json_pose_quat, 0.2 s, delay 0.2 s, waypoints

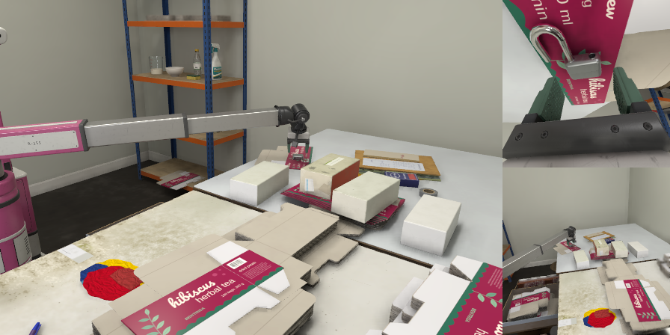R 730 1006 57, -16 29 -94, -85 -53 -2, 68. Camera 1578 -505 581, -56 76 -34, 80 60 1
{"arm": {"position": [0.730, 1.006, 0.057], "rotation": [0.088, -0.862, 0.478, 0.143], "gripper": 0.068}}

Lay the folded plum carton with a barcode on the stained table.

{"arm": {"position": [0.738, 0.974, 0.087], "rotation": [0.097, -0.883, 0.448, 0.104]}}
